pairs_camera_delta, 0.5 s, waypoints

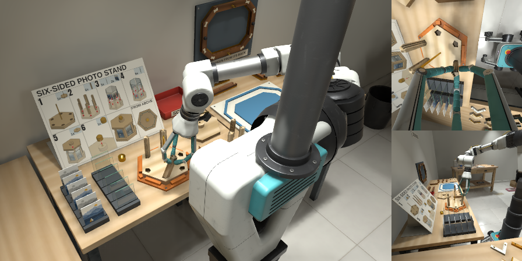R -75 96 1157, -28 70 66, 11 71 -70, 11, tips 0 -14 199, 10 6 199, -10 6 199. Camera 937, 3 -76 -64

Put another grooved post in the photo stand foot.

position x=-24 y=+0 z=+5 rotation rx=-2.3 ry=+9.4 rz=-11.2 grip=-11 thumb thumb_x=+0 thumb_y=+8 thumb_z=-3 index index_x=-8 index_y=-7 index_z=-3 middle middle_x=+8 middle_y=-6 middle_z=-3
